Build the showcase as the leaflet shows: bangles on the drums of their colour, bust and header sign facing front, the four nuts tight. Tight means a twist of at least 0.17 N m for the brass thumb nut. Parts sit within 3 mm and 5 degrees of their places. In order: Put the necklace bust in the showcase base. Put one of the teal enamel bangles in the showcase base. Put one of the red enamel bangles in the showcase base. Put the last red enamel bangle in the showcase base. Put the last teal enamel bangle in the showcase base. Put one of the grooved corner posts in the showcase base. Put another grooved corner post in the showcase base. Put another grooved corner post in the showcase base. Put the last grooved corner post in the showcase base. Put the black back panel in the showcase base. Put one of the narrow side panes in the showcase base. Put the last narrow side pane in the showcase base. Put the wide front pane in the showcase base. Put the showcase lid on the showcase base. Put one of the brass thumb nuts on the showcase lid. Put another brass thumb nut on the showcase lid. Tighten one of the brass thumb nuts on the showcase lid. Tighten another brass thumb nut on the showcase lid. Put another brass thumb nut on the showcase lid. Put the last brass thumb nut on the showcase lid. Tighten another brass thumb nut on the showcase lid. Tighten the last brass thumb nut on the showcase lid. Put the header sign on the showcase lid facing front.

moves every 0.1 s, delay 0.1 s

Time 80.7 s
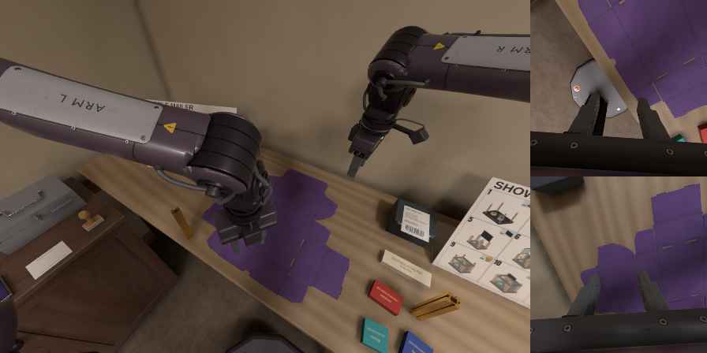C546 R563598347500600500434500425048e597515275 L490610299500600500593500537048e423517293 E503546

B548546538
B547544537
B545542535
B543541533
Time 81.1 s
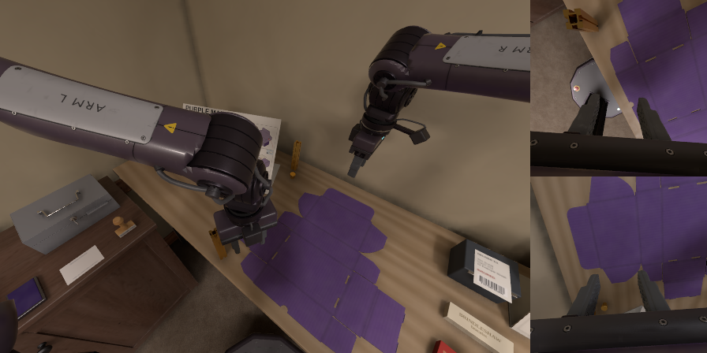C546 R563598347500600500434500425048e597515274 L491610298500600499593500537048e423516293 E503546

B540538531
B537535528
B533531525
B528526522
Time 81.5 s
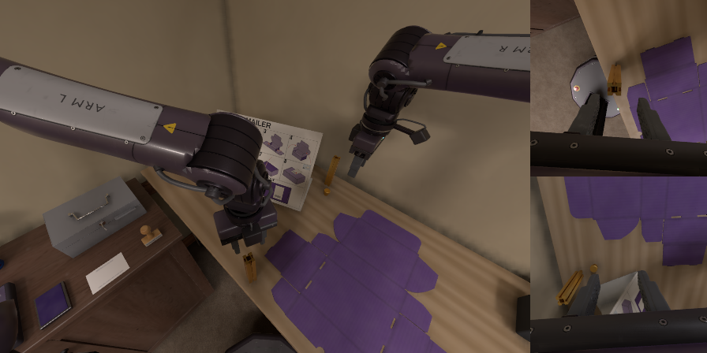C546 R563598347500600500434500425048e597515275 L491610298500600499593500537048e423516293 E503546

B523521518
B519517514
B514512510
B508507506
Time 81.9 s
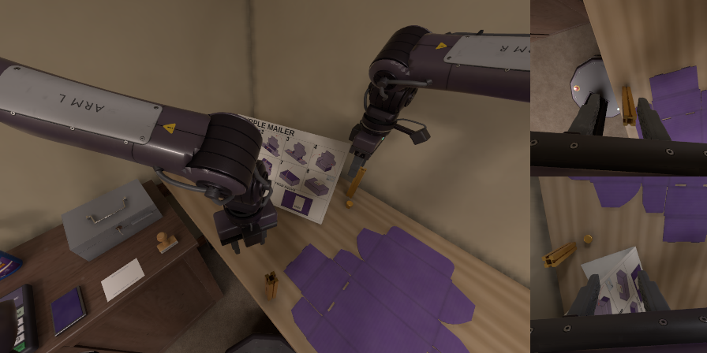C546 R563598346500600500434500425048e596515277 L491610298500600500593500537048e421516294 E503546

hold
hold
R510505505 L509502490 B500500500
R519512516 L516505483
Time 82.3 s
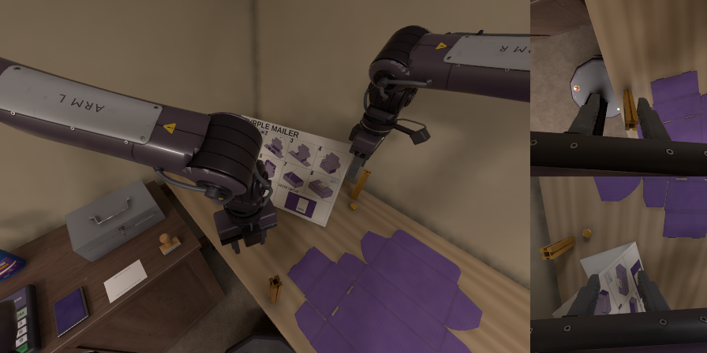C546 R564598347500600500434500425048e594515279 L491610298500600500593500537048e420516295 E503546

R528520528 L523510476
R535525536 L528513472500499500500
R539527536 L525512473
R539526534 L519510479
